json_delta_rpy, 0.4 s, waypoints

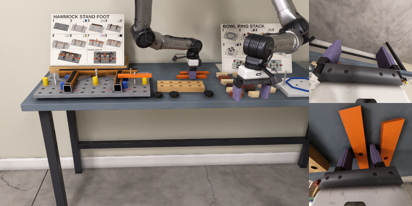R -204 59 16, 0 0 -100, -99 17 0, 48. L 446 50 180, 0 0 -100, 0 -100 0, 94. Base. Camera 1278 -462 593, -88 18 -44, 20 98 0

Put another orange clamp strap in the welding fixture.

{"right": {"rotation": {"roll": 0.0, "pitch": 0.2, "yaw": 0.3}, "grip": 0.08}, "left": {"position": {"x": 0.3, "y": 0.1, "z": 0.6}}, "base": {"forward": 0.0, "left": -0.1, "turn_left": 0.0}}
